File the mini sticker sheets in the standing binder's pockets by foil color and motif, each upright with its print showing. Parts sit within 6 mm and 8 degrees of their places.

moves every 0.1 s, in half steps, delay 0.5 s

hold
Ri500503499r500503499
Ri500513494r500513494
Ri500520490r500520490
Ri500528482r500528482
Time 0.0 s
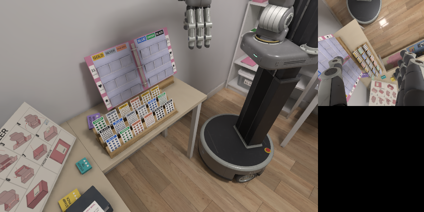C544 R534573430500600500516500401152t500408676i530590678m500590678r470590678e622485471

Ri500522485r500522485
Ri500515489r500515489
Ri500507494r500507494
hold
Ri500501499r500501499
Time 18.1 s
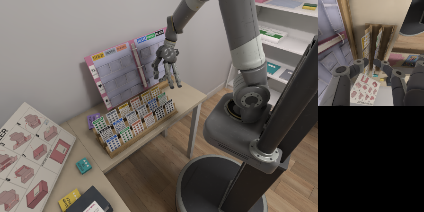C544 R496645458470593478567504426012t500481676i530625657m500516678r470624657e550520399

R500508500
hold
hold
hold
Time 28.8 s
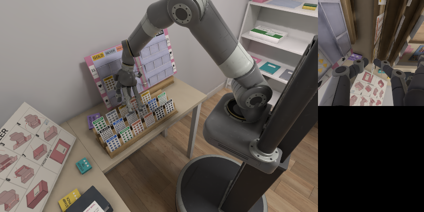C544 R447659428472593475566500425013t500481676i530624657m500517679r470623659e522535390

hold
Rt500504500m500495499r500502498
Rt500505500m500494499
Rt500505500
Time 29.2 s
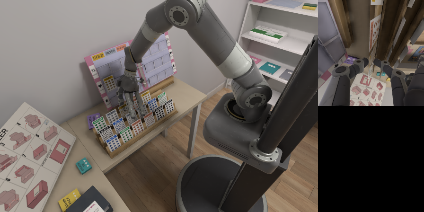C544 R450667426472593474567499426013t500481676i530624657m500517679r470623659e520537390

Rt500505500m500495500
Rt500505500m500496500
Rt500505500m500496500
Rt500501499m500498499
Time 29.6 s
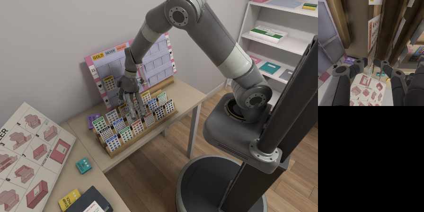C544 R450667425472593474567499426010t500482676i530624657m500515678r470622659e520537390

Rt500503498i500495504m500495497r500499500
R500498500t500502498i500493506m500494497r500496503
R499484502t500504499i500492506m500493498r500495504
R498468503t500504499i500492506m500494498r500498502
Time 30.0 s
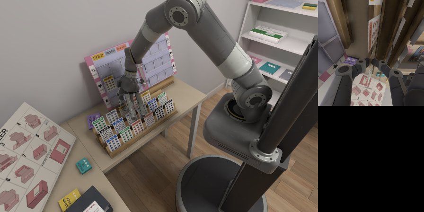C544 R450667425472593474567499426000t500488676i530624657m500510678r470622660e520537390

R498454503i500492506
R499442502502500501500r500501499
R499422502503500502500i500494504
R499404502504500505500i500494504r500499501
R492398512505498503500r500497502
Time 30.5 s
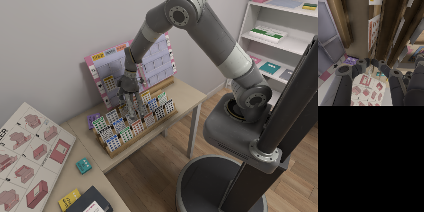C544 R450666426472593474567499426000t500488675i530618662m500509677r470615665e521537390

R484400523505498503500
R472406537503498502500i500498501r500499501
R467410545503498502500r500498501
R465414551503498502500
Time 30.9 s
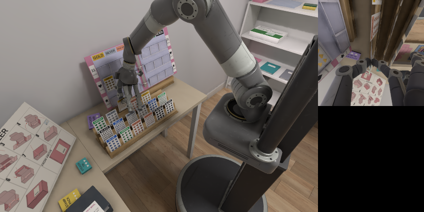C544 R449653426471593475567501426000t500489676i530610668m500509678r470614666e527531388

R463416550503498502500r500500499
R463416550503498502500r500498501
R462416552502498504500r500496502
R459426556502496504500
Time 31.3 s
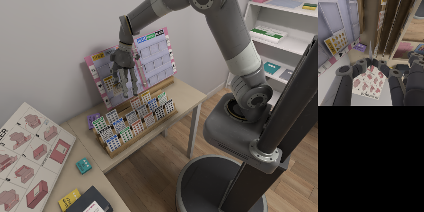C544 R446631431469592479568506427000t500489676i530606671m500509678r470612667e535526387

R456442560
R460486550
R469526534501500503500
R482534519
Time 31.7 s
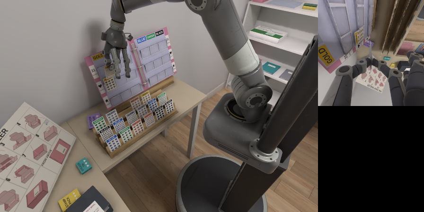C544 R438611442468593481569509428000t500489676i530605671m500509678r470610668e533528391

R492520509
R498508503
hold
hold
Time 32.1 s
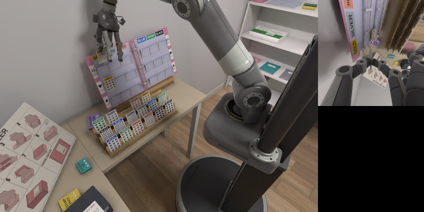C544 R430600454467593481570510429000t500489676i530605671m500509678r470606670e525535399

hold
R499504502502500501500
R498510503503500502500
R498514503
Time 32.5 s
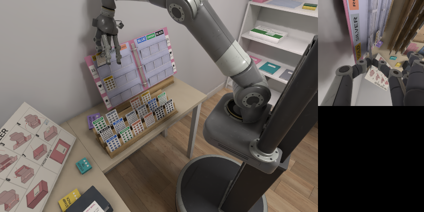C544 R427605457466592481570511429000t500489676i530605671m500509678r470606670e522538401

R498512503
R498512503
R499512502502500501500
R502512497510500510500
R505510493521500519500
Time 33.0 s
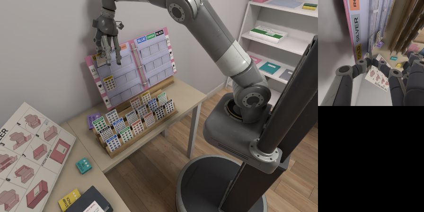C544 R427606457465592482569513429000t500489676i530605671m500509678r470606670e522537401

R503506495526500523500
R498506503526500523500
R495508507522502520500
R497506505517502517500
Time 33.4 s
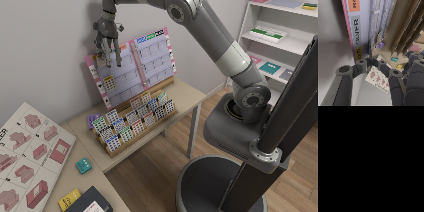C544 R426609458465592483569513429000t500489676i530605671m500509678r470606670e522538401

R499502502512500511500
R499502502508500506500
R499502502
R500500500502500501500
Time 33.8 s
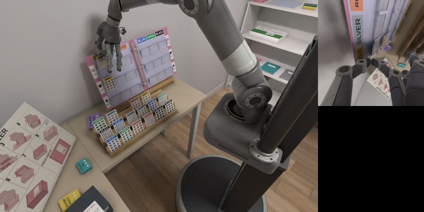C544 R426610458451587498566536434000t500489676i530605671m500509678r470606670e530530392

hold
hold
Rt500502499m500497499
R500500500t500499500m500499500
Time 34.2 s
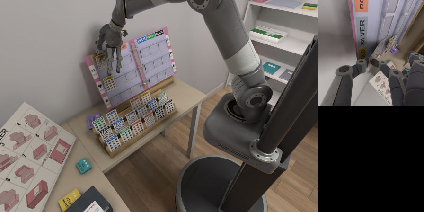C544 R426611459443582507562548437000t500488676i530605671m500509678r470606670e535526390

Rt500498500m500502500
Rt500497500m500503500
Rt500497500m500504500
Rt500495500i500506497m500505500r500505497
Ri500512492r500512492
Rt500498499i500514490r500513491
Ri500512491r500512491
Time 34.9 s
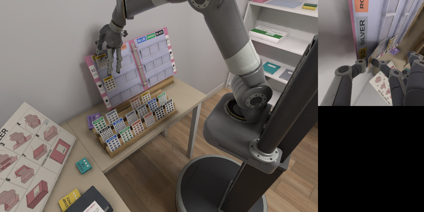C544 R426611459443582507562548438002t500486677i530605671m500511678r470606670e535526390

Ri500509493r500508494
Rr500506495
R501498498i500502498
R502498497i500501499
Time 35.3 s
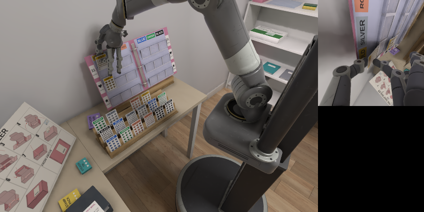C544 R425611459443582507562548438011t500481677i530613667m500515678r470613666e535526390

Ri500501499r500503497
R501492498
R500476500
R510464492495502497500
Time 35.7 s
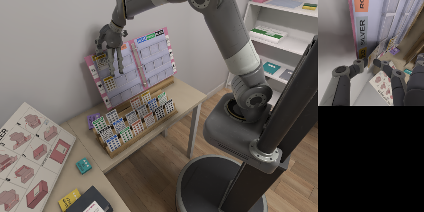C544 R425611458443582507562548438012t500481676i530623658m500516678r470624658e535526390

R524460475488504492500
R533476455482504487500
R535502439478504482500
R526536435479504481500
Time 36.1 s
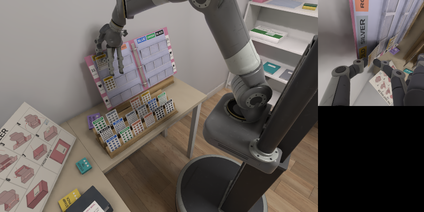C544 R426610458443582507562548438012t500481676i530624657m500516678r470622659e535526389

R512564438481502485500
R502580441485500487500
R500582444488498489500
R497582444488498489500
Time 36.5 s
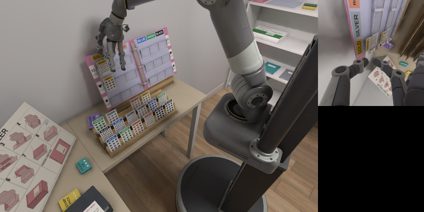C544 R431604451449586501563538432012t500481676i530624657m500516678r470622659e539524387

R500582444489500488500
R500582447488500489500
R500582444488500489500
R500584451488500489500
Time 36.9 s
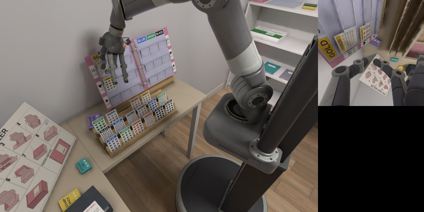C544 R434618437458590490565522427012t500481676i530624657m500516678r470622659e537525385

R499586456490500490500
R500580468492500494500
R503564482497500498500
R502544494
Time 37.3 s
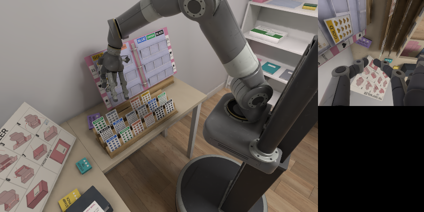C544 R434636425466592482566510426012t500481676i530624657m500516678r470622659e529529384

R499524497
R500510500
hold
hold
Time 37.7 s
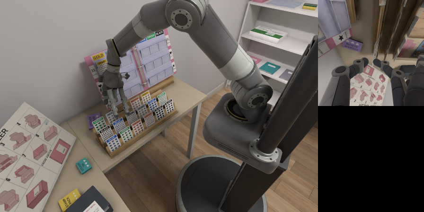C544 R433654416472593475567501425012t500481676i530624657m500516678r470622659e521536383

hold
R505516496498500499500
R511532491
R512538489
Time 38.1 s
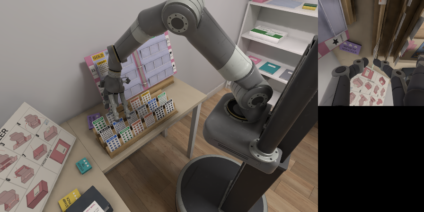C544 R433659415472593475567501425012t500481676i530624657m500516678r470622659e518539383

R510534490
R506520495
hold
hold
Rt500504500m500496500r500502498
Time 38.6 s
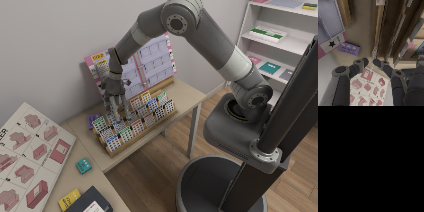C544 R434663414472593475567500426012t500481676i530624657m500516678r470622659e517540384

Rt500505500m500495500
hold
Rt500505500m500495500
Rt500505500m500495500
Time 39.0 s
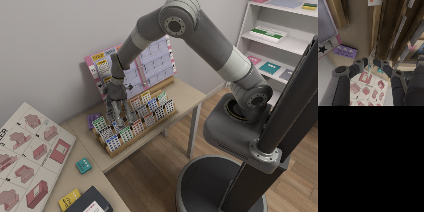C544 R436667413472593475567500425012t500481676i530624657m500516678r470622659e516541384

Rt500505500m500495500
Rt500500499m500498499
Rt500503498i500497503m500494497r500501499
R500498500i500493506r500498502
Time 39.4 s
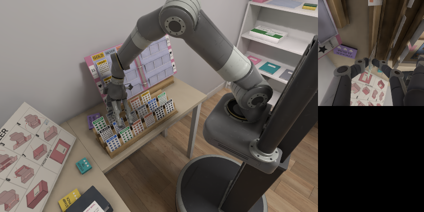C544 R436667413472593475567500425003t500485676i530624657m500512678r470621660e516541384

R499484502t500504499r500496503
R498468503t500504499i500494505r500496503
R498456503i500494504r500496503
R499446502502500501500i500495504r500494504
R500426500503500502500i500495503m500494498r500494504
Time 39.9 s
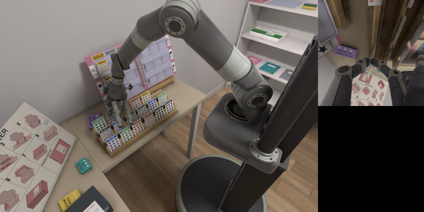C544 R436667413472593475567500425000t500487676i530623658m500509678r470621661e516541384

R504408505505498503500i500495503r500495504
R508406523505498503500i500498501r500495503
R514414546505500503500i500496503
R519430567503498502500i500495503r500500499
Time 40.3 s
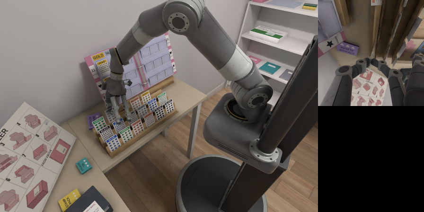C544 R435660414472593475567500425000t500488676i530615665m500509678r470616664e518538383

R524442582503496502500i500496502r500498501
R526452589
R528456590501498503500i500499500
R528458590503498502500
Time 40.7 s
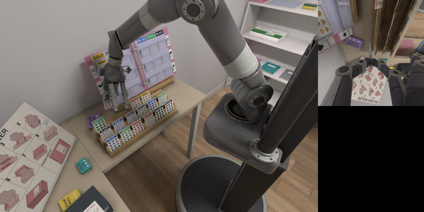C544 R437641417469593478567505426000t500488676i530610668m500508678r470609669e528531381

R525458590503498502500
R520470591503498502500
R513488590503498502500
R499514565
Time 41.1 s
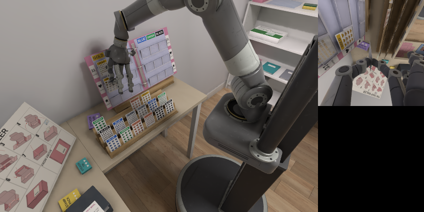C544 R442628435468593480568508427000t500488676i530606671m500508678r470607670e533527387

R488534538
R487532515
R494518508
R499506502
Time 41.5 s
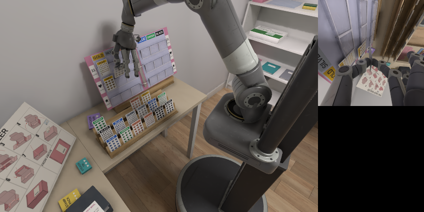C544 R448620455467592481569511429000t500488676i530605671m500508678r470606671e533528395

hold
R498500499
hold
hold
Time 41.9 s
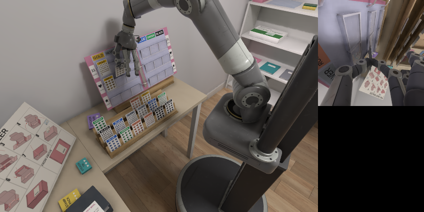C544 R446626463467592481570511429000t500488676i530605671m500508678r470606671e528533401

hold
R499504502
R499508502
R498512503
R498512503
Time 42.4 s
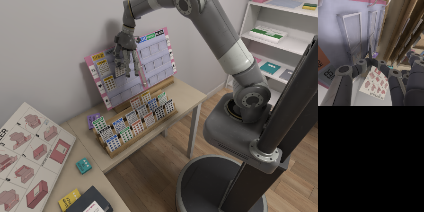C544 R446626463466592482569511429000t500488676i530605671m500508678r470606671e527533401

R499512502
R499514502502500504500
R502512497511500512500
R506510495521500519500
